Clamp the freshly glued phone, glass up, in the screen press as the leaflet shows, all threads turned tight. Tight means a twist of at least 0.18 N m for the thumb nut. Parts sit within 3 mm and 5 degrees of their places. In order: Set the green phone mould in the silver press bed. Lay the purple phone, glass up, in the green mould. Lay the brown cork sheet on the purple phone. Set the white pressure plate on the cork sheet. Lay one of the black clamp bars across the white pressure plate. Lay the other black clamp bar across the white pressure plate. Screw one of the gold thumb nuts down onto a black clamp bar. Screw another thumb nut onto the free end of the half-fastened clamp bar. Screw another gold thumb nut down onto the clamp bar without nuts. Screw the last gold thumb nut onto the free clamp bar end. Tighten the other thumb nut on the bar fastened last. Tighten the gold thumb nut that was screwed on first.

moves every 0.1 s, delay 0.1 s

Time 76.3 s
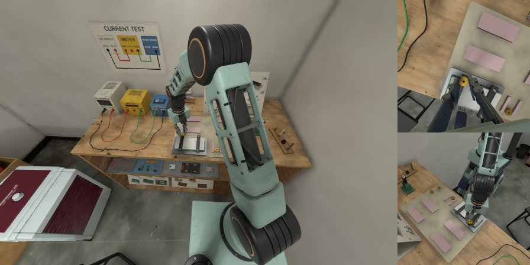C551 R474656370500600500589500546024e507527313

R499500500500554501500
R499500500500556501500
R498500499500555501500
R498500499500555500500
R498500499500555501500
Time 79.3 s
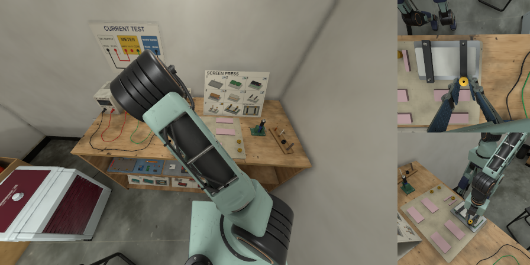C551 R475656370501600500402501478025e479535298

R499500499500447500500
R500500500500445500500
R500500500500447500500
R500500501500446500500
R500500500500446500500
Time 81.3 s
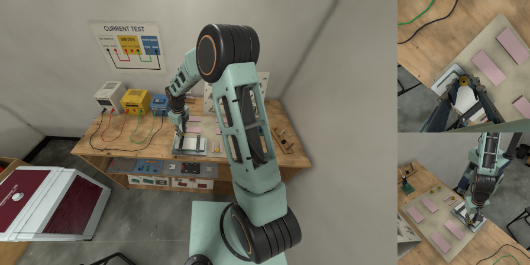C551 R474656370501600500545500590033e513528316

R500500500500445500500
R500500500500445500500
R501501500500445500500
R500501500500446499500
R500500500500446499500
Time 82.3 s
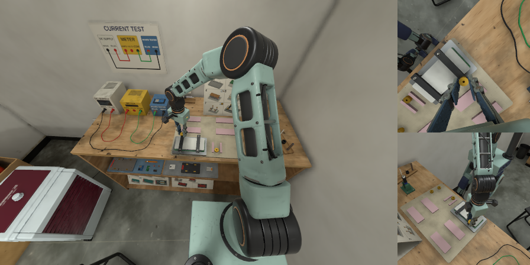C551 R474656370500600500414500551025e525532322

R500499500500555501493
R499499500500554500504
R499499500500554500500
R499499500500555500500
R499499500500554500500
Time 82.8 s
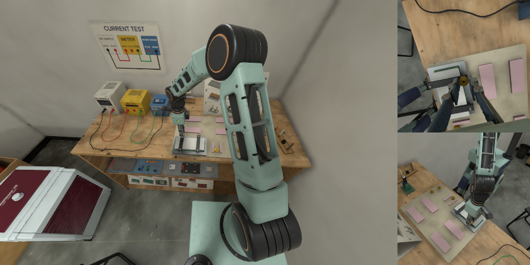C551 R474656370500600500510500599024e516529318

R499499500500555501500
R499499500501555501500
R499499500500554500500
R499499500500554500500
R499499500500555500500
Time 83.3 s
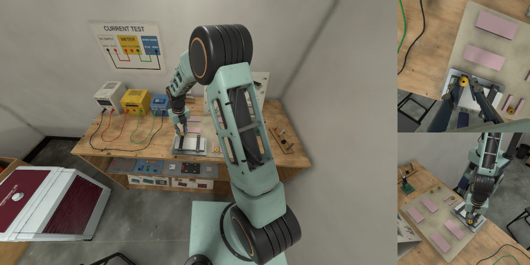C551 R474657370500600500586500552024e508528313

R499499500500555501500
R499499500500555501500
R499499500501555500500
R499499500501553500500
R499499500500553500500
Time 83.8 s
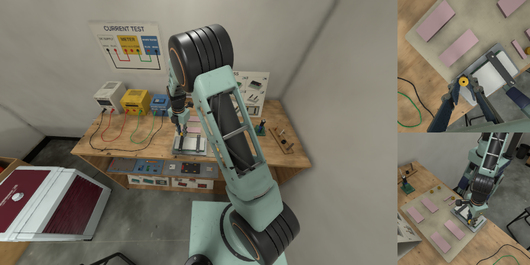C551 R474657370500600500582500443024e499528309

R499499500500555501500
R498499499500555501500
R498499499500554500500
R498499499500554500500
R498499499500555500500
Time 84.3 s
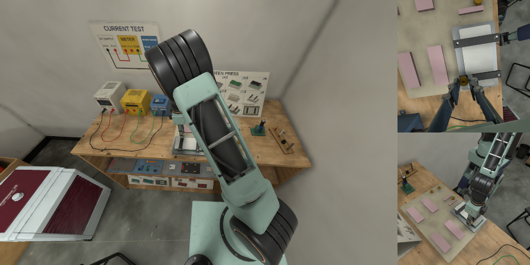C551 R474657370500600500496500400024e490530304

R498499499500554500500
R498499499500555500500
R498499498500554501500
R498499498500551501500
R497499498500532500500
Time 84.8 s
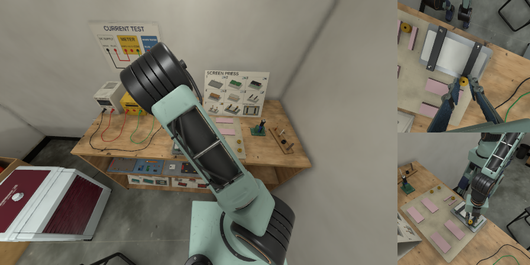C551 R475657370500600500412500452024e482533300

R497499498499511500500
hold
hold
R500500500500500500500
hold
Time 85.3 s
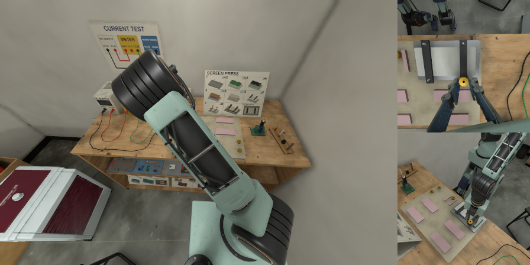C551 R474657370501600500402501480024e479535299

hold
hold
R500500500500500500500
hold
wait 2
R500500500500495500510
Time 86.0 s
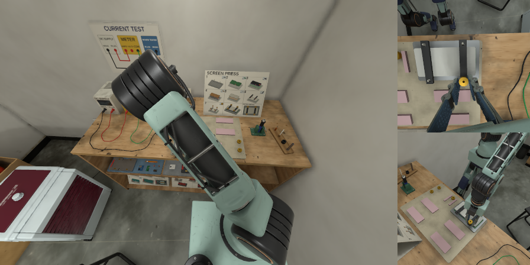C551 R475657370501600500402501482024e479535299

R499499499500475500508
R499499498500455500500
R500499499500447500500
R500500500500444500500
R500500500500445500500
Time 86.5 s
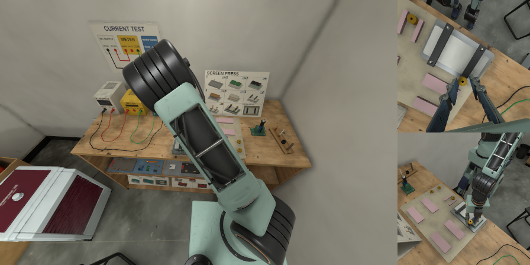C551 R474656370500600500434500425033e484532301

R501500500500446499500
R501500500500445500500
R500500500500445500500
R501500500500446500500
R500500500500445499500
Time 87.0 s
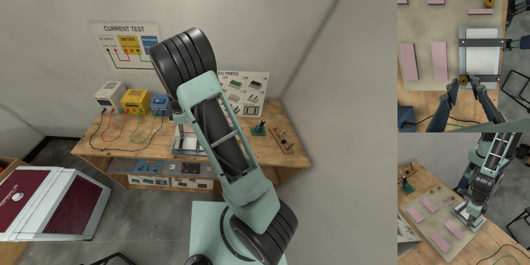C551 R474656370500600500531500405033e493529306

R500500500500446499500
R500500500500446500500
R501500500500446500500
R501500500500446500500
R500500500500445500500
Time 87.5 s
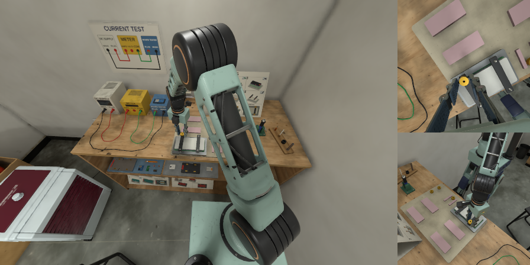C551 R474656370500600500597500477033e502527310

R500500500500445499500
R500500500500445499500
R500500500499446499500
R501500500499446500500
R501500500500446500500
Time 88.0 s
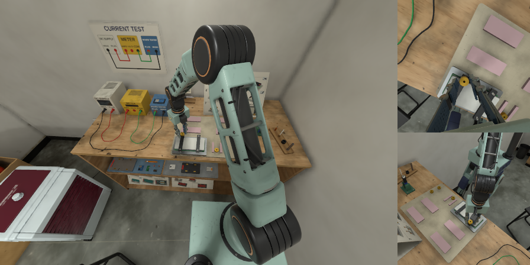C551 R474656370501600500570500572033e510528315

R501501500500445500500
R500501500500445500500
R500500501500446500500
R500500500500446499500
R500500500500446499500
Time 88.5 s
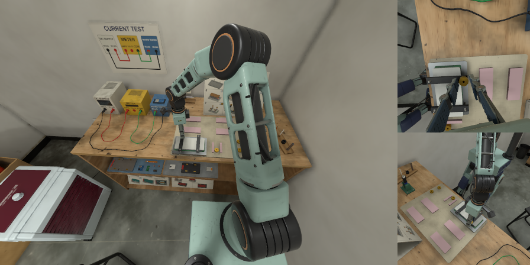C551 R474656370500600500474500596033e519529319

R500500500500446500500
R501500500499446500500
R501501500500453499486
R500501500500491500500
R499500499500532501500
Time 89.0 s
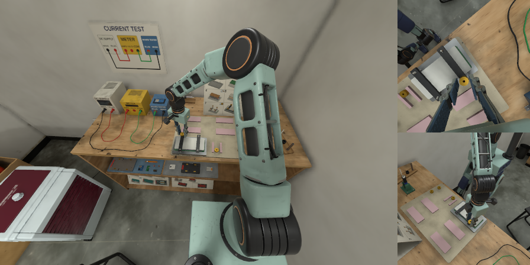C551 R474656370500600500408500540028e527533324

R500500500500551500500
R500499500500555500500
R500499500500555500493
R500499500500555500504
R500499500500555500500
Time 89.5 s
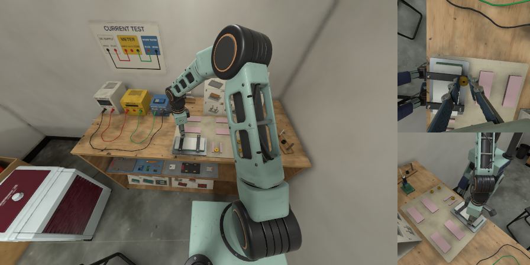C551 R474657370500600500479500598025e521530320

R499499500500555500500
R499499500500554500500
R499499500500554500500
R499499500500554500500
R499499500501554500500
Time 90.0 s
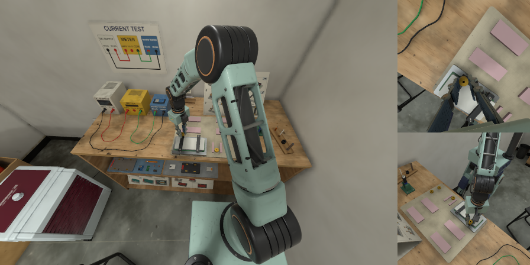C551 R474657370500600499574500568025e512528316

R499499500501554500500
R499499500500554501500
R499499500500554501500
R499499500500555501500
R499499500500555500500
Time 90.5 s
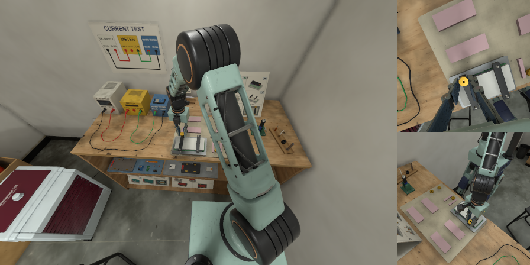C551 R474657370500600499596500472025e503528311

R499499499500554500500
R498499499500554500500
R498499499500554500500
R498499499500555500500
R498499499500554500500
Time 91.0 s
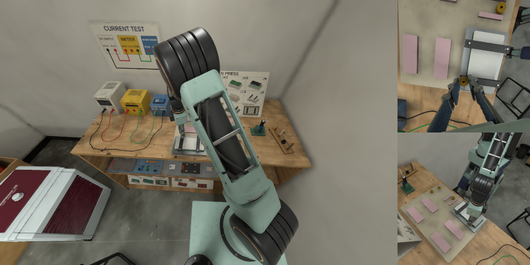C551 R474657370500600499535499406025e494529307

R498499499500554500500
R498499499500555501500
R498499499500555501500
R498499499500555500500
R498499499500554500500
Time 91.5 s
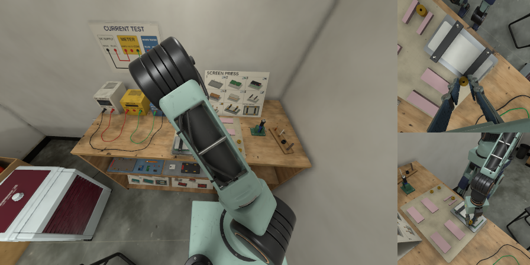C551 R474657370500600500438500422025e486531302

R497499498500550500500e480510489
R497499499500531500500
R497498499500512500500
hold
hold
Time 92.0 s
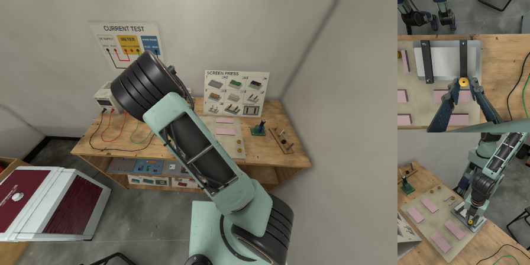C551 R474657370501600500402501480025e478535298

R500500500500500500500
hold
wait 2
R500500500500500500500
hold
hold
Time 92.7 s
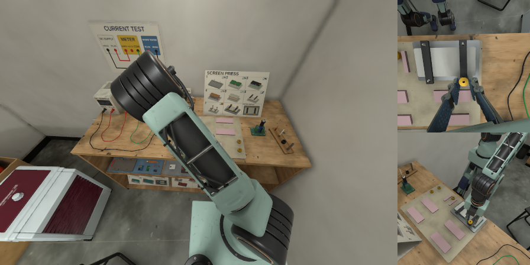C551 R475657370501600500402501482025e478535299

hold
R500500500500495500510
R499499499500474500508
R498499499500454500500
R500499499500446500500
R500500499500444500500
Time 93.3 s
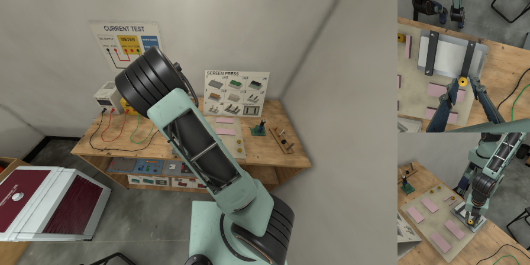C551 R474657370500600500410501457033e482533300

R501500500500445500500
R501500500500445500500
R501500500500445500500
R500500500500445499500
R500500500500446499500
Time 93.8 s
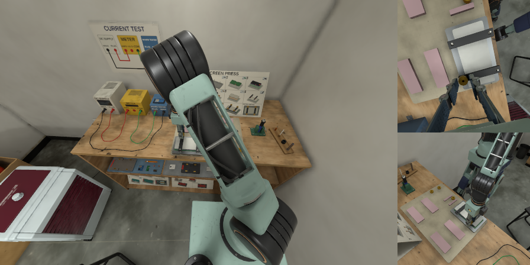C551 R474657370500600500503500400033e491529305

R500500500500446500500
R501500501500445500500
R501500500500444500500
R500500500500445500500
R501500500500444500500
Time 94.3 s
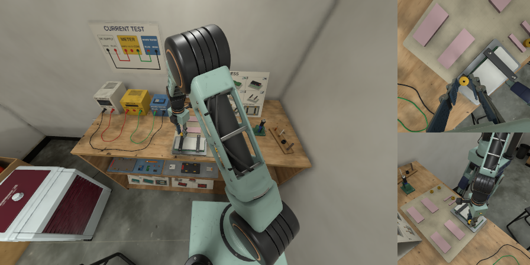C551 R474657370500600500582500443033e500528309

R500500500500444499500
R500500500500445499500
R500500500500444499500
R501500500499445500500
R500500500499445500500
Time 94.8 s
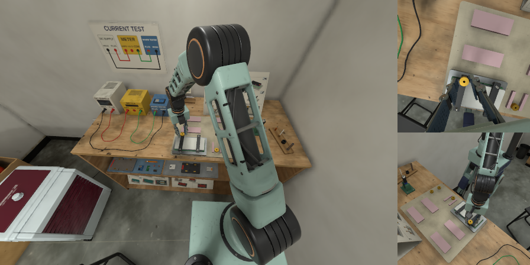C551 R474657370500600500590500543033e509527314

R500501500500445500500
R500501500500445500500
R501500500500445499500
R501500500500445499500
R500500500500445500500
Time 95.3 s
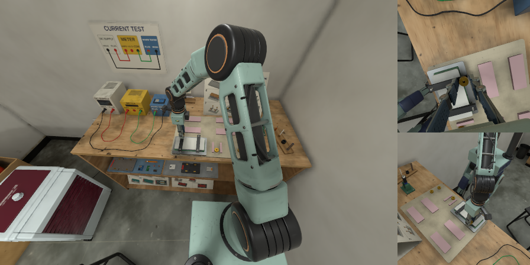C551 R474657370500600500497500600033e517529319

R500500500500445500500
R500500500500453500486
R500500500500491500500
R500501500500533500500
R500500499500552500500
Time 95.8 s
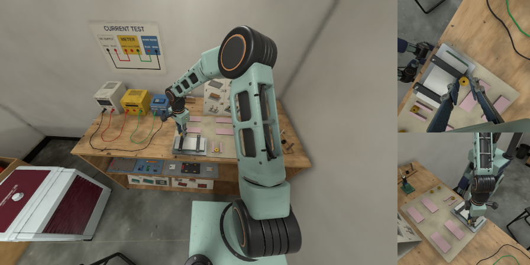C551 R474656370500600500426500567028e524531322

R499500499500556501500
R499500500500556501493
R499500500500555500500
R499500500500556500500
R499500500500555501500
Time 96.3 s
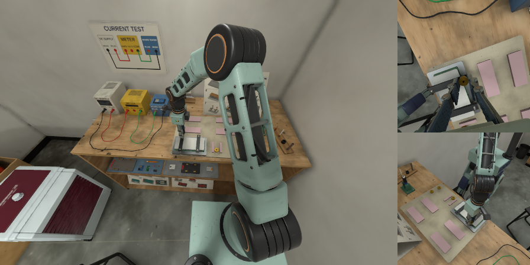C551 R474657370500600500513500599025e515529317

R499500500500556501500
R499499500500556501500
R499499500500554501500
R499499500500556501500
R499499500500555501500
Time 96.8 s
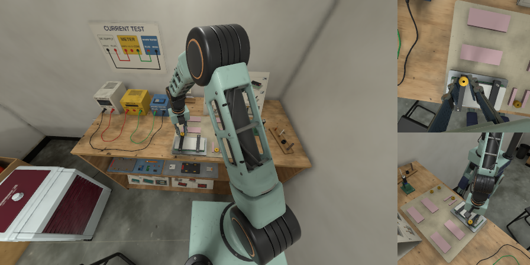C551 R474657370500600500596500528025e506527313

R499499500500555501504
R499499500500554501500
R499499500500555500500
R499499500500555500500
R499499500500556500500
